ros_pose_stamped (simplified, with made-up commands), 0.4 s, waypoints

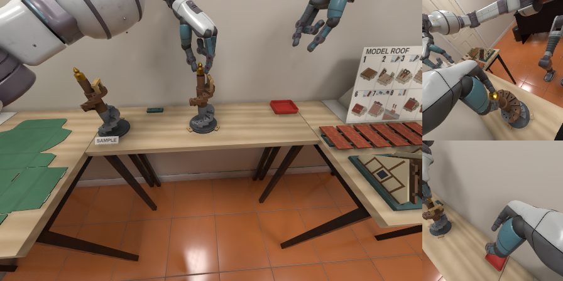R 789 -344 305, -10 27 -96, 94 34 0, 22, tips 21 28 153, 23 88 155, 9 54 93. L 760 -5 248, -2 -2 -100, 50 87 -3, 12, tips 21 -35 153, 24 -78 154, 9 -56 79. Base. Camera 256 -6 435, 68 -4 -73, -6 -100 0
right_pose: {position: {x: 0.7888, y: -0.3441, z: 0.3051}, orientation: {x: -0.570, y: -0.808, z: -0.084, w: 0.121}}
right_gripper: {position: 0.0223}
right_thumb: {thumb_x: 0.0209, thumb_y: 0.0285, thumb_z: 0.1529}
right_index: {index_x: 0.0225, index_y: 0.0884, index_z: 0.1548}
right_middle: {middle_x: 0.0087, middle_y: 0.0539, middle_z: 0.0932}
left_pose: {position: {x: 0.7605, y: -0.0046, z: 0.2478}, orientation: {x: -0.257, y: -0.966, z: 0.012, w: 0.006}}
left_gripper: {position: 0.0119}
left_thumb: {thumb_x: 0.0214, thumb_y: -0.0348, thumb_z: 0.1530}
left_index: {index_x: 0.0239, index_y: -0.0785, index_z: 0.1542}
left_middle: {middle_x: 0.0090, middle_y: -0.0558, middle_z: 0.0790}
base: {forward: 0.0000, left: 0.0000, turn_left: 0.000}

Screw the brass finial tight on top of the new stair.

right_pose: {position: {x: 0.7884, y: -0.3435, z: 0.3056}, orientation: {x: -0.570, y: -0.808, z: -0.084, w: 0.121}}
right_thumb: {thumb_x: 0.0210, thumb_y: 0.0291, thumb_z: 0.1529}
right_index: {index_x: 0.0223, index_y: 0.0879, index_z: 0.1544}
right_middle: {middle_x: 0.0087, middle_y: 0.0545, middle_z: 0.0926}
left_pose: {position: {x: 0.7614, y: -0.0051, z: 0.2471}, orientation: {x: 0.044, y: -0.999, z: 0.013, w: 0.000}}
left_gripper: {position: 0.0205}
left_thumb: {thumb_x: 0.0224, thumb_y: -0.0295, thumb_z: 0.1530}
left_index: {index_x: 0.0228, index_y: -0.0856, index_z: 0.1542}
left_middle: {middle_x: 0.0090, middle_y: -0.0548, middle_z: 0.0870}
